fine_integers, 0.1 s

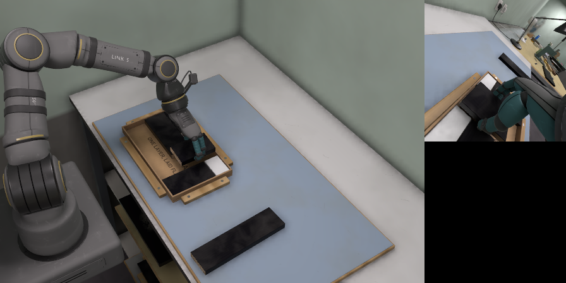R 447 71 65, 7 10 -99, 0 -99 -10, 54, tips 13 6 105, 17 72 105, 3 73 105. Base. Camera 4 -764 1007, 37 61 -70, 85 -52 -1
44739,7111,6451,-30389,14,-1119,5353,1306,635,10465,1738,7221,10528,306,7274,10513,0,0,0

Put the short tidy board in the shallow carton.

44711,7001,6342,-30378,35,-1151,3898,1367,2504,10298,1695,5987,10427,329,6638,10429,0,-3,-1
